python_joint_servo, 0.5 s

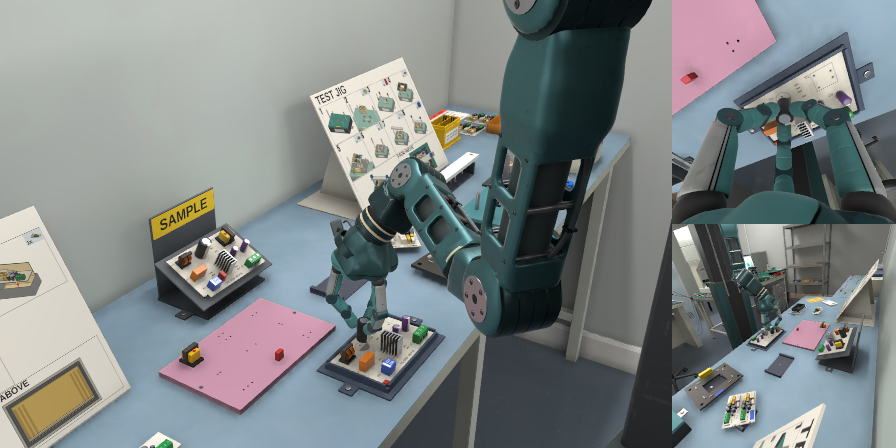R joints 27 0 102 37 -86 114, 403 -90 64, 1 0 -100, -74 -67 -1, 16, tips 0 -15 152, 14 8 152, -16 9 152. Torso joints 779. Base. Camera -229 600 692, 63 -63 -44, -71 -71 0
arm.servo_j([0.474, 0.008, 1.780, 0.649, -1.506, 1.984])
arm.gripper.move(0.016)
arm.move_thumb(0.000, -0.015, 0.152)
arm.move_index(0.014, 0.008, 0.152)
arm.move_middle(-0.016, 0.009, 0.152)
torso.move(0.779)
base.move(0.000, 0.000, 0.000)

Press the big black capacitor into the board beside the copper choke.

arm.servo_j([0.459, 0.017, 1.758, 0.634, -1.506, 1.974])
arm.gripper.move(0.000)
arm.move_thumb(0.000, -0.002, 0.145)
arm.move_index(-0.003, -0.001, 0.142)
arm.move_middle(0.001, 0.000, 0.143)
